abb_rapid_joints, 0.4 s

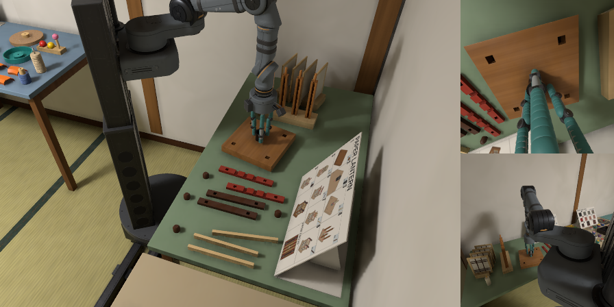R joints -6 53 64 116 94 1 57, 434 -205 59, 2 0 -100, 30 95 1, 44. Torso joints 855. Base. Camera 45 -1245 999, 18 70 -69, 97 -24 0
MoveAbsJ [-6.5,52.6,63.9,115.8,94.0,0.9,56.7], vmax, fine, tool0;
g_MoveTo 44.3;
Set_torso [854.8];
Set_base [0.0,0.0,0.0];

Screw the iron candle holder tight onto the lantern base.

MoveAbsJ [-6.1,51.7,64.0,115.7,95.6,1.0,58.4], vmax, fine, tool0;
g_MoveTo 49.5;
